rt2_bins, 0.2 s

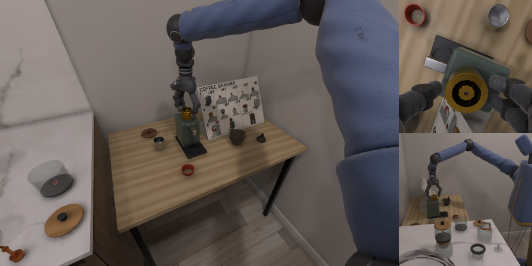R 865 -193 212, 0 0 -100, 90 44 0, 66, tips 0 -45 177, 15 43 178, -15 44 178. Base. Head -17 37. Camera 141 -31 635, 76 -23 -61, -30 -96 0

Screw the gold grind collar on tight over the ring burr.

0 127 128 130 128 128 196 143 128 128 128 128 128 128 128 128 128 128 128 128 128 128
